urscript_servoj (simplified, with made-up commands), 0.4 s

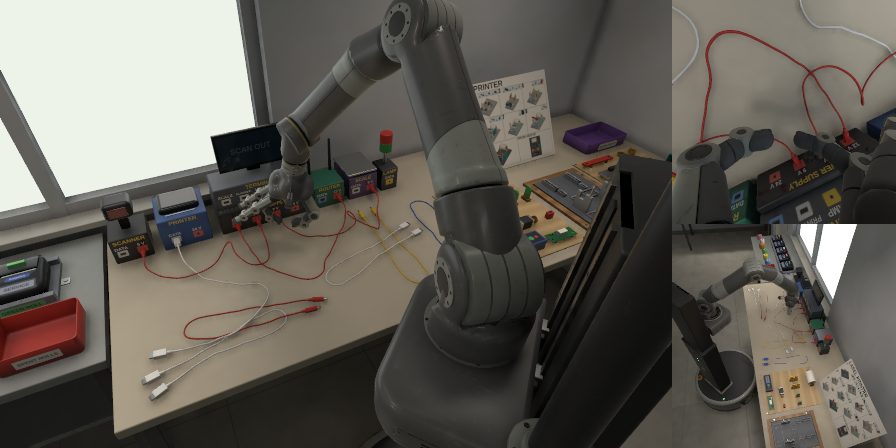R joints 55 47 29 98 -31 39 -51, 588 -292 84, 18 7 -98, 90 39 20, 23, tips 0 -25 158, 30 125 157, 0 22 160, -30 125 157. Torso joints 797. Base. Camera 54 460 816, 35 -69 -63, -90 -44 -2
servoj([0.9556, 0.8233, 0.5075, 1.7143, -0.5486, 0.6808, -0.8947])
rq_move(216)
set_thumb([0.000, -0.025, 0.158])
set_index([0.030, 0.125, 0.157])
set_middle([0.000, 0.022, 0.160])
set_ring([-0.030, 0.125, 0.157])
set_torso([0.797])
set_base([0.000, 0.000, 0.0000])

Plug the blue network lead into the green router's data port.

servoj([0.8584, 0.6245, 0.2220, 2.0067, -0.3757, 0.4193, -0.2582])
set_index([0.030, 0.124, 0.157])
set_ring([-0.030, 0.125, 0.156])
set_base([0.000, 0.000, -0.0001])
